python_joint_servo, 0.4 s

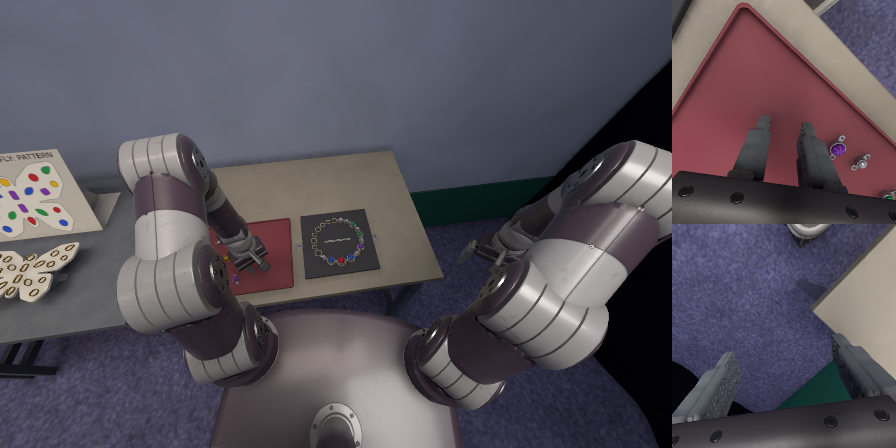R joints 37 18 27 110 0 26 -13, 327 -391 137, 0 1 -100, 43 91 0, 94. L joints 21 15 47 111 5 8 17, 312 281 59, 0 -1 -100, -68 74 -1, 30. Torso joints 746. Base. Camera 13 4 790, 55 4 -83, 7 -100 0
right.servo_j([0.652, 0.312, 0.464, 1.913, 0.008, 0.458, -0.220])
right.gripper.move(0.094)
left.servo_j([0.363, 0.268, 0.812, 1.931, 0.081, 0.137, 0.300])
left.gripper.move(0.030)
torso.move(0.746)
base.move(0.000, 0.000, 0.000)

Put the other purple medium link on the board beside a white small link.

right.servo_j([0.651, 0.312, 0.464, 1.912, 0.006, 0.457, -0.217])
left.servo_j([0.639, 0.342, 0.800, 1.866, 0.031, 0.139, -0.052])
